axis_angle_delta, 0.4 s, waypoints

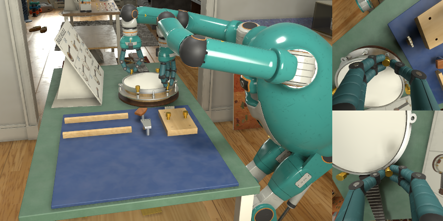R 594 -243 90, -1 0 -100, 100 4 -1, 8, tips 0 -13 145, 12 13 146, -12 11 145. L 462 -53 89, -1 -1 -100, 50 87 -1, 7, tips 0 12 145, 12 -13 146, -12 -11 146. Base. Camera 601 1279 568, -9 -91 -41, -99 10 0

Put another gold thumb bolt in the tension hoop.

right position: 0.0 0.0 -0.1; rotation: -0.01 -0.01 -1.00 3.0; gripper: 0.0; thumb: 0.0 1.1 -0.5; index: 0.0 -1.0 -0.4; middle: 0.0 -0.8 -0.3
left position: 0.0 0.0 -0.2; rotation: 0.00 -0.01 -1.00 3.0; gripper: 0.0; thumb: 0.0 -1.1 -0.5; index: 0.0 1.0 -0.4; middle: 0.0 0.6 -0.3
base: 0.0 0.0 0.0
